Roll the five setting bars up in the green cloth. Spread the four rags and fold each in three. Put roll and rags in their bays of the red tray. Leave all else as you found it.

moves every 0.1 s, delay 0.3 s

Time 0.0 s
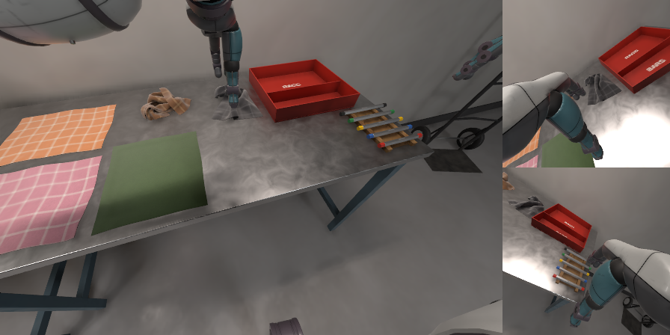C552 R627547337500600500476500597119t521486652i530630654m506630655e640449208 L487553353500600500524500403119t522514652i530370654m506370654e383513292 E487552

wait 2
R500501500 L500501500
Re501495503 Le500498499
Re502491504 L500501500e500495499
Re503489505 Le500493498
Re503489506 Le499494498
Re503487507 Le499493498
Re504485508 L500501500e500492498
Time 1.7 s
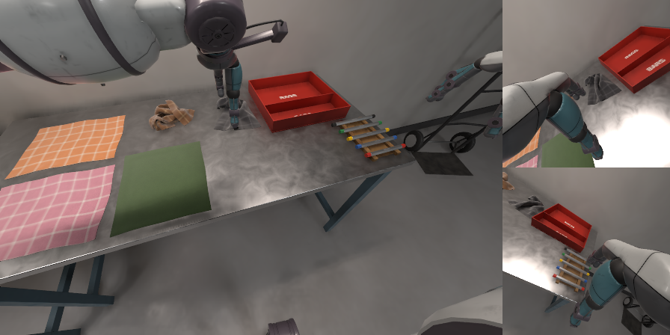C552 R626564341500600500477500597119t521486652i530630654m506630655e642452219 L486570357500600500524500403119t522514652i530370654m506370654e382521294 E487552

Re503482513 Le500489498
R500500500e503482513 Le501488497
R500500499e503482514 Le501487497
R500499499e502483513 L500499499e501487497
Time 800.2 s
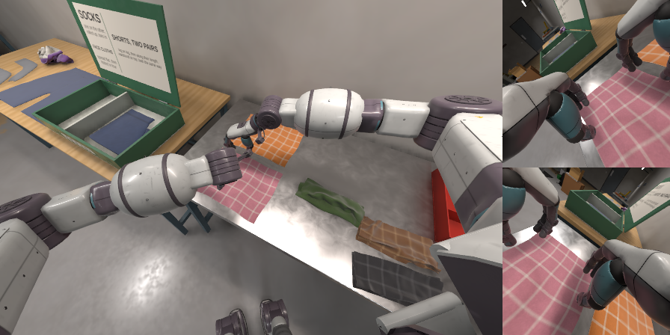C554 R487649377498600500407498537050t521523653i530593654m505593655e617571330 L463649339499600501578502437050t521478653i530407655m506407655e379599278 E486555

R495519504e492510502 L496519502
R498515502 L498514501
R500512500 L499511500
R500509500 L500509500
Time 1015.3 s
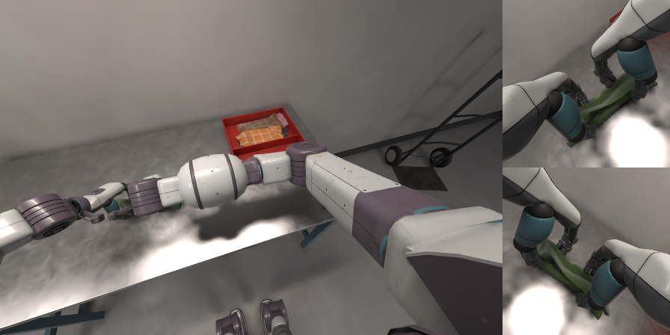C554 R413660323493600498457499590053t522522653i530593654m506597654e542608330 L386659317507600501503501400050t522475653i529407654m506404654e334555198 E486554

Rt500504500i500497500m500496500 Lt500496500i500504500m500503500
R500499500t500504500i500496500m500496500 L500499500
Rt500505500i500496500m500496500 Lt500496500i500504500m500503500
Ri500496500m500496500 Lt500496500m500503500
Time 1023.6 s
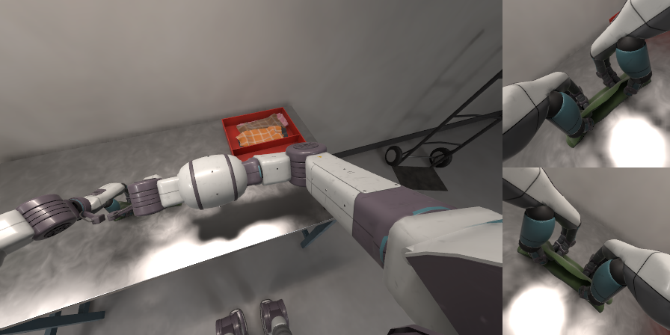C554 R413660323493600498457499590020t523538652i530576653m506580654e542609329 L386660317507600501503501400019t522460652i530423653m506420653e334555198 E486554

Lt500490498
hold
Rm500495499 Li499505499
Lm501504499
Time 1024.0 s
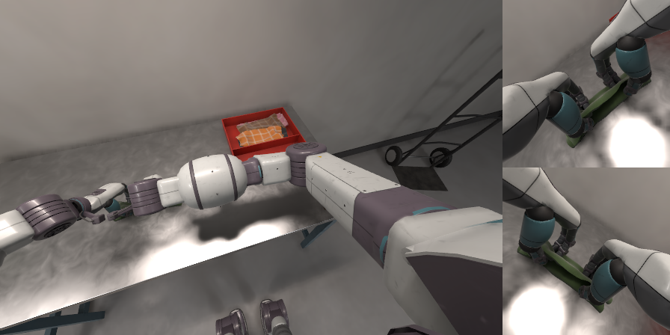C554 R413660323493600498457499590019t523538652i530576654m506579654e542609329 L386660317507600501503501400019t522461652i530423653m505421653e334555198 E486554

Lt500489497i500506498
hold
Lm500504499
Rt500510498i500495499m500496499
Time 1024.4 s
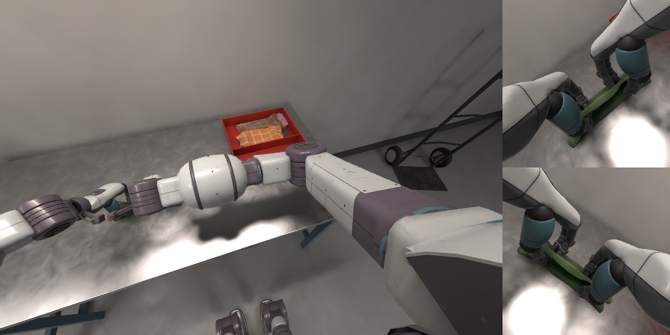C554 R413660323493600498457499590018t523539652i530575654m506579654e541609329 L386660317507600501503501400018t522460652i529423654m506421653e334555198 E486554

Rt500508498i500496499 Lm500503500
Li500503500
Rt500508498i499495499m500496499 Lt499500500i500501501m500501500
Lt499503501i500499501m500501500
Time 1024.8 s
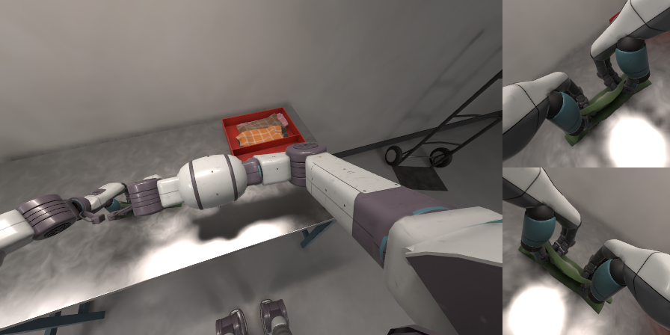C554 R413660323493600498457499590010t523544651i530572653m506576654e542609329 L386660317507600501503501400010t522455651i530426652m506423653e334555198 E486554

Ri500494499
Rt500509497i500494498m501496499
Lt500498500i500501500m500502500
Rt500508498 Li500502500
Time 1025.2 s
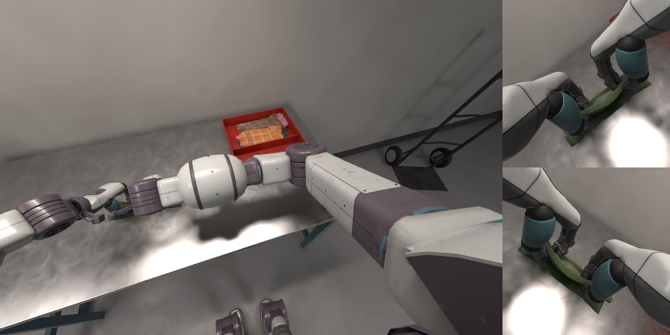C554 R413660323493600498457499590008t523545652i530572653m505576654e542609329 L386660317507600502503501400010t522455651i530426653m506423653e334555198 E486554

Lt500496499
Ri500495499 Lt500497500
Rt500508498 Lt500498500i500501500
Rt500507498i500496499
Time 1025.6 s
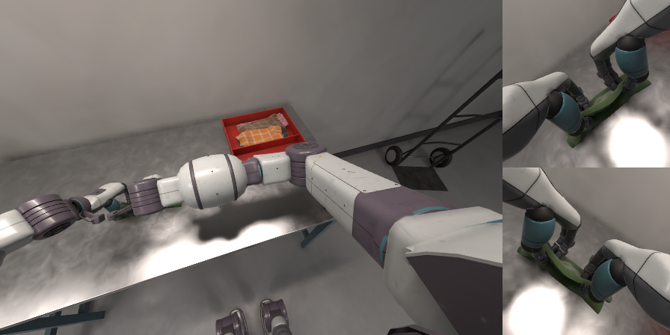C554 R413660323493600498457499590008t523545652i530571653m506575654e541609330 L386660317507600501503501400013t522457652i530426654m506423654e334555198 E486554

Lt500497499i500502500
Rt500506498i500498499m500496499 Lm500503500
Rt499505499
hold
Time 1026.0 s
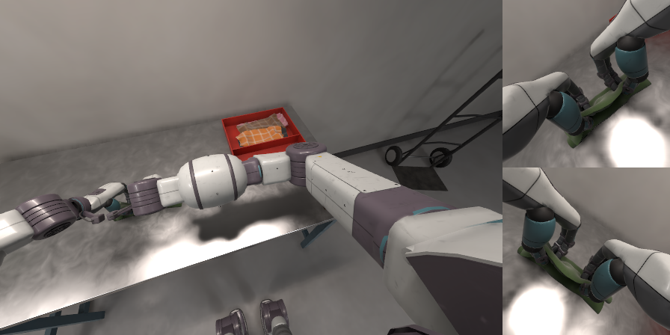C554 R413660323493600498457499590009t523544652i530570653m506575654e541609330 L386660317507600501503501400014t522459653i530425654m506423654e334555198 E486554

Ri500498500
hold
Rt499504499i500499500m500497499
Lm500503499
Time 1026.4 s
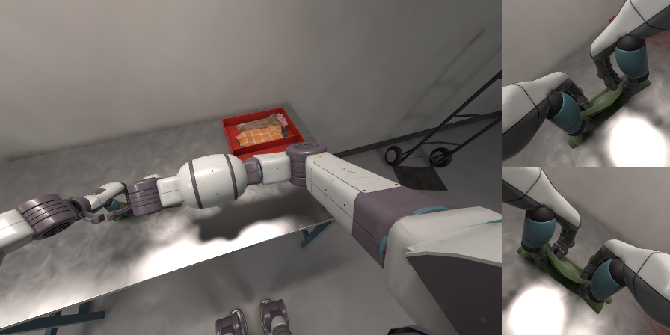C554 R413659323492600498457499590009t523543652i530570653m506575655e541609330 L386660317507600501503501400015t522459653i530426654m506424655e334555198 E486554

Rt499504499
Rt499503499i499500500 Lt499494499
hold
hold
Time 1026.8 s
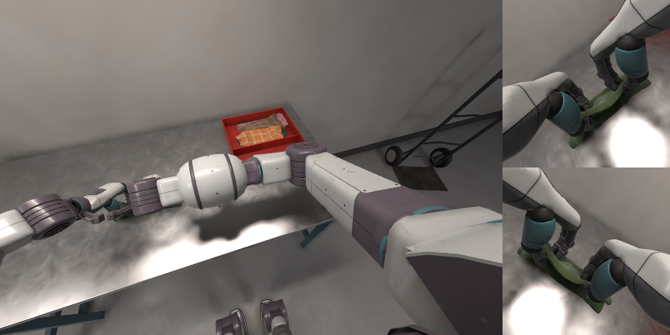C554 R413659323493600498457499590010t522542653i530570653m506575655e541609330 L386659317507600501503501400016t523460653i530426654m506423655e334555198 E486554

hold
Rt499504499i501499500
L499504501
R500505501 L499503501
R500503501 L499502501
R500502501 L499501501
R500501501e499496502 L499500501
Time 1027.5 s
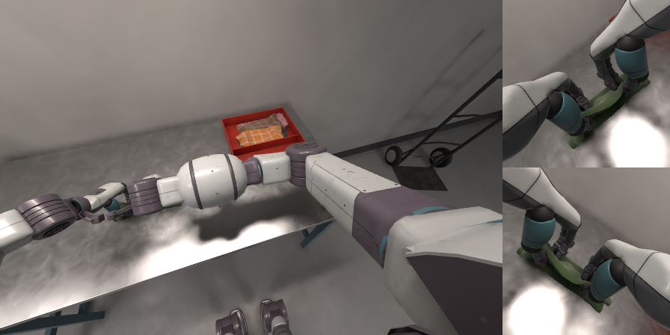C554 R413659323493600498457499590010t522542653i530571654m506573654e541609330 L386659317507600501503501400016t523460653i530426654m506423655e334555198 E486554

R500500501 L499498501
R500498501t500503500 L499497501i500502499m500503499
R500497500t500502500 L500497500
R500496500t500501500i500499500 L500496500t500496499i500502500
